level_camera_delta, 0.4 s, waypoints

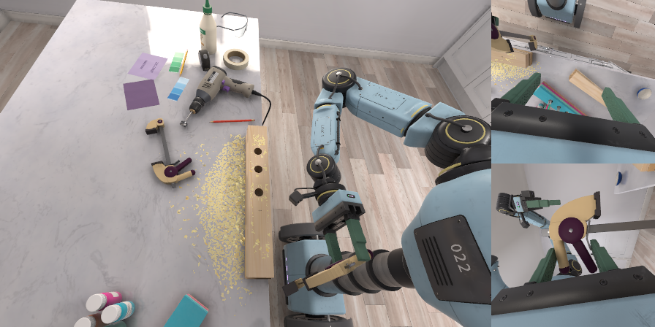R 247 439 41, 0 -18 -98, -18 97 -18, 60. L 175 318 -197, 1 100 0, 0 0 -100, 110. Camera 674, 10 88 47, 99 -11 0

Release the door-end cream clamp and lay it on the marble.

R451420504511482530488 L500500500500500500500
